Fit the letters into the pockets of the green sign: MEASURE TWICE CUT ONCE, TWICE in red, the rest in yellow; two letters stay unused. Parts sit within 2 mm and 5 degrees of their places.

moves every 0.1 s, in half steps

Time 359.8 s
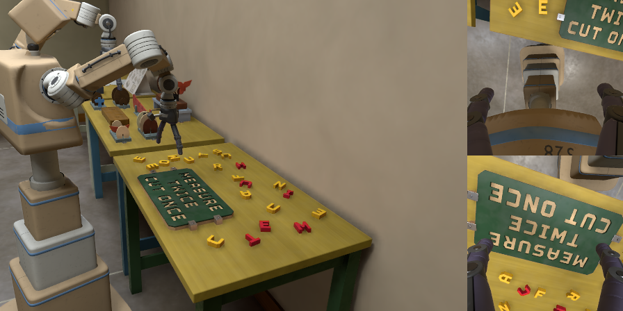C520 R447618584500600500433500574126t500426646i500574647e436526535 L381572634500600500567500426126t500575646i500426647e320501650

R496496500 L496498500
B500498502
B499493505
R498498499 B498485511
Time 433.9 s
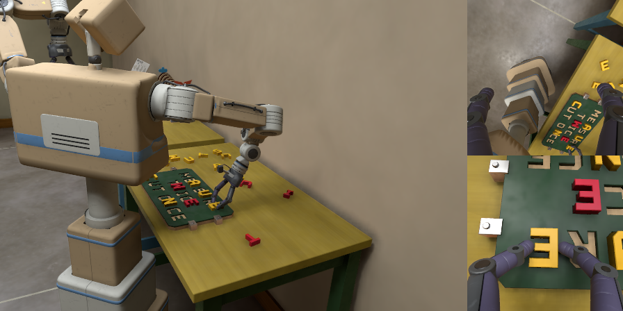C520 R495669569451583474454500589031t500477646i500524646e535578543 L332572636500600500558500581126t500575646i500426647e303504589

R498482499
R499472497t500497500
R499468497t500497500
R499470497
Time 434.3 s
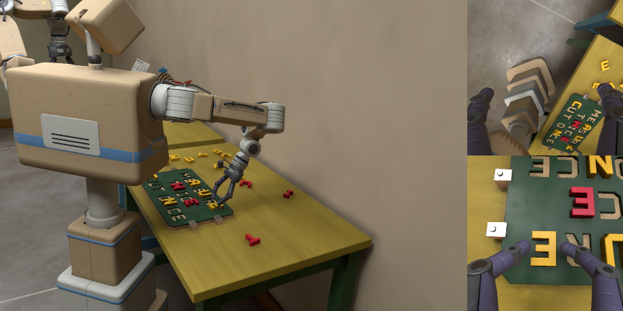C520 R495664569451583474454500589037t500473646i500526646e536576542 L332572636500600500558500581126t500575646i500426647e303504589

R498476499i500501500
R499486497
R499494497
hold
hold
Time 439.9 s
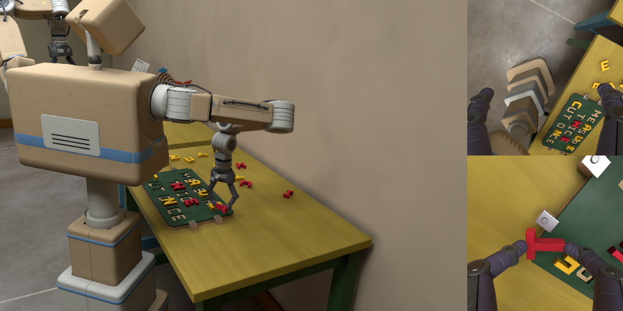C520 R497661556501600500408500540044t500470646i500530646e540570528 L332572636500600500558500581126t500575646i500426647e303505589

R401498614499452502500e433480693
R406496612500452500500e418474664
R407496610500452500500e411486633
R406496612501454503500e403496609
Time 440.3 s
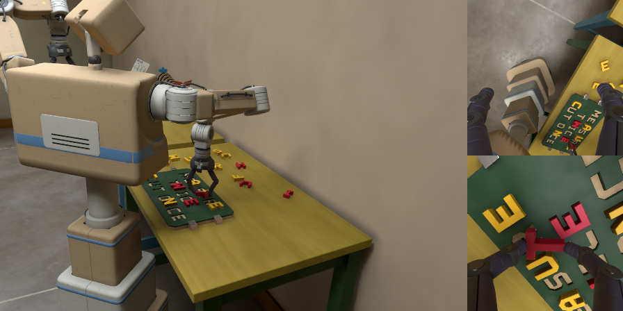C520 R478661580501600500400501507044t500470646i500530646e524567563 L332572636500600500558500581126t500575646i500426647e303505589

R407498610501454503500e404496590
R407498610502454501500e395496580
R409498609502454501500e391498568
R410502607502456501500e387502555
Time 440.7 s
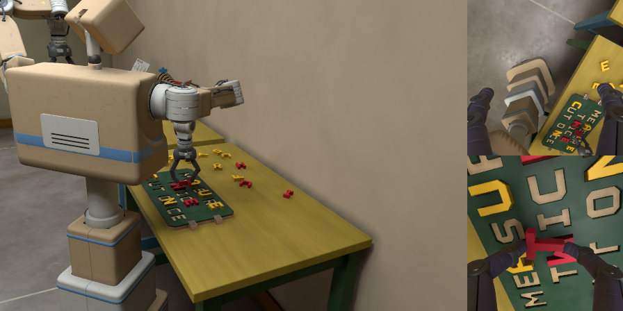C520 R458661604500600499404500474044t500470646i500530646e502566581 L332572636500600500558500581126t500575646i500426647e303504589

R417508601502458501500e382504545
R436514578504466501500
R463516548504478501500
R483518521
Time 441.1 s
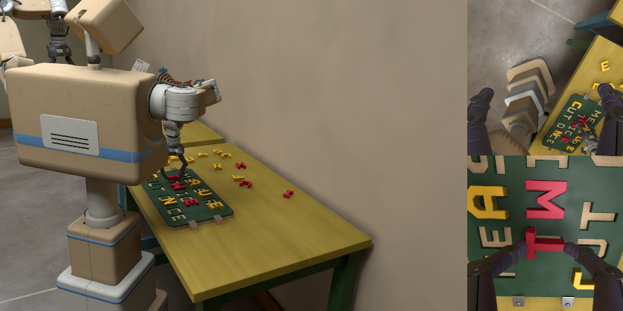C520 R446664619500600500411500454044t500470646i500530646e482567587 L332572636500600500558500581126t500575646i500426647e303505589

R496514505
hold
R503500497
hold
hold
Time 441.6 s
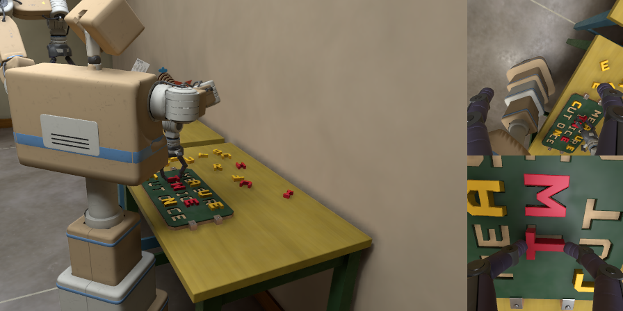C520 R446666619500600500411500454044t500470646i500530646e480569588 L332572636500600500558500581126t500575646i500426647e303505589

hold
hold
R504498495
R505498493
hold
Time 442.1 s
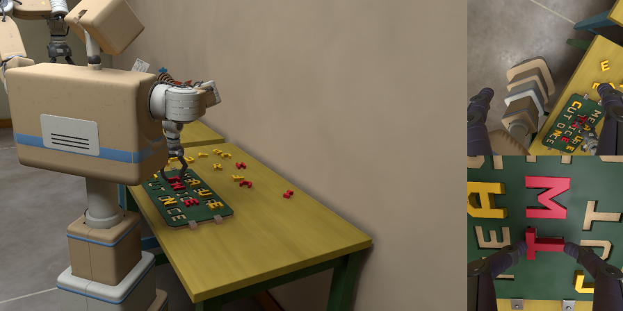C520 R446666619500600500411500454044t500470646i500530646e481569587 L332572636500600500558500581126t500575646i500426647e303505589

hold
hold
R501498498499500497500
R501500498497500497500
R501502496497500497500
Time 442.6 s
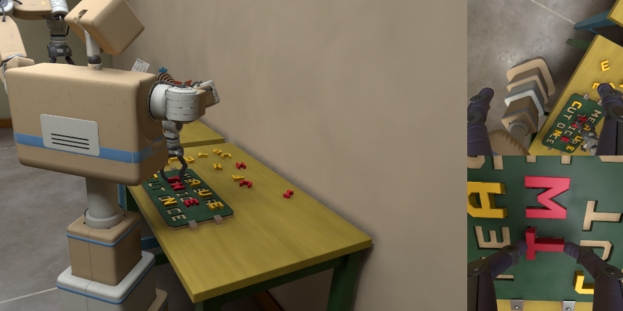C520 R446666619501600499411501454044t500470646i500530646e480569588 L332572636500600500558500581126t500575646i500426647e303505589

R501506496
R503508497
R503510497
hold
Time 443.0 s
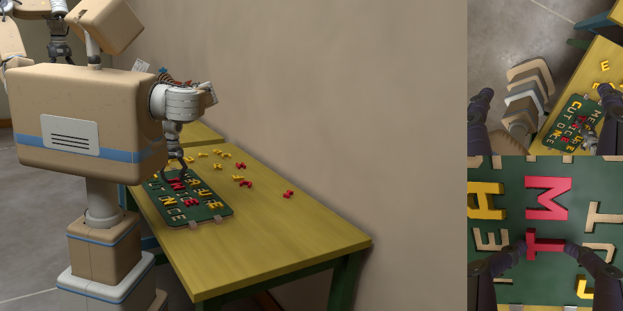C520 R446668619502600499411501454044t500470646i500530646e478570588 L332572636500600500558500581126t500575646i500426647e303505589

hold
R501498496
hold
Rt500512497i500482495
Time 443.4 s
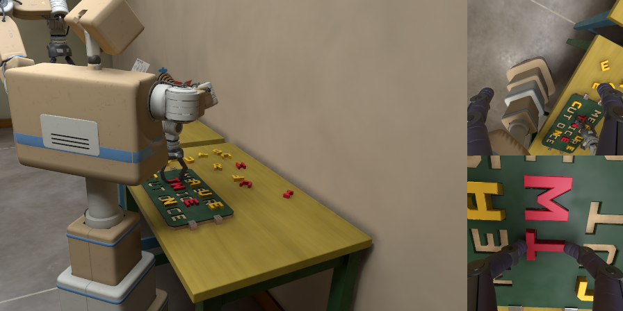C520 R446669619502600499411501454044t500470646i500531646e478571588 L332572636500600500558500581126t500575646i500426647e303505589

Rt500505499i500492499
R501500496t500499500i500501500
Rt500497500i500503500
R501498496t500496500i500504500
R501486498t500494500i500506500
R501474498500500500500
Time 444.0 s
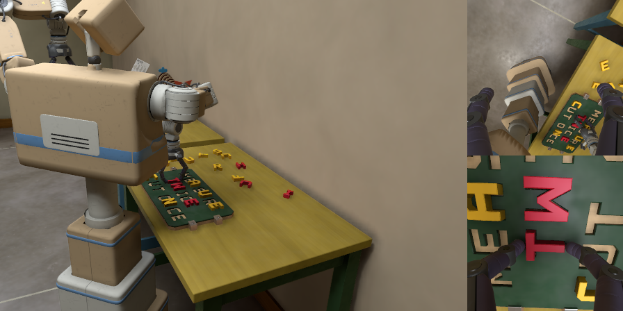C520 R446668619502600499411501454053t500465646i500535646e478570588 L332572636500600500558500581126t500575646i500426647e303505589

R501460496i500503500
R501448496
R501450498
R501460496
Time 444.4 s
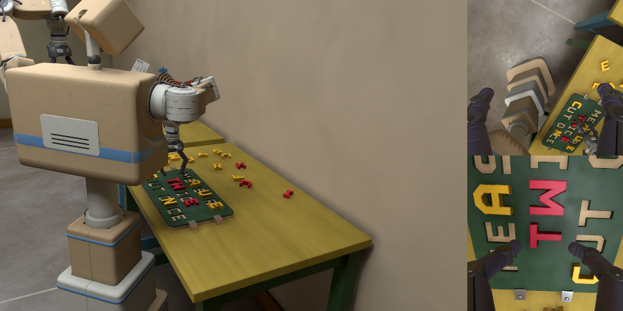C520 R446659619502600499411501454059t500462646i500537646e480565588 L332572636500600500558500581126t500575646i500426647e303505589

R501474496
hold
hold
hold
